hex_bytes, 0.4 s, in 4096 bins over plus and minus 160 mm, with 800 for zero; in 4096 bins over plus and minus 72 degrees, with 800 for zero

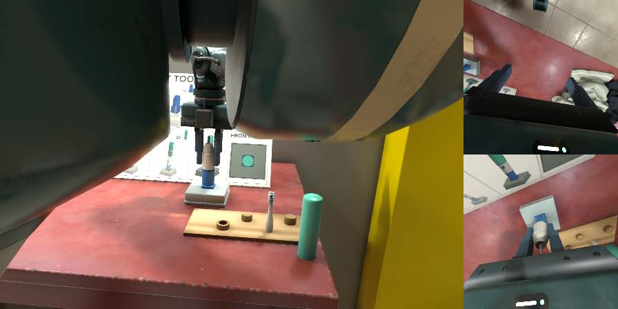R -44 207 673, 0 100 0, 98 0 -21, 27. L -394 7 473, 0 100 0, -100 0 -6, 110. Base. Camera 301, 1 28 96, 100 -3 0

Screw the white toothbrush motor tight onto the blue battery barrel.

80480A7FC7FA7FAC8BFFF800800800800800800000800800800
